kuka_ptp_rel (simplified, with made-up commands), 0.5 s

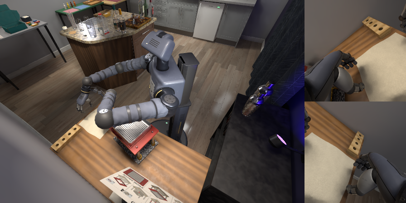R joints 63 29 -61 81 68 -63 -2, 632 -78 93, -1 3 -100, 69 72 1, 59, tips 15 10 124, 21 83 125, 4 84 125, -13 84 122, -28 86 109. L joints 99 13 -113 109 67 -95 144, 489 58 93, 4 -2 -100, -69 -72 -1, 57, tips 15 -11 124, 21 -83 125, 4 -83 125, -12 -84 122, -27 -83 111. Torso joints 640. Base. Camera 227 688 950, -10 -65 -75, -98 18 -2

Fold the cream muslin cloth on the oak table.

R: PTP_REL {A1 -4.72, A2 -1.10, A3 -0.98, A4 -3.31, A5 -2.12, A6 5.38, A7 -2.80}
R: GRIP(58.8)
L: PTP_REL {A1 -6.31, A2 -1.46, A3 -3.54, A4 -3.11, A5 -6.02, A6 2.52, A7 2.26}
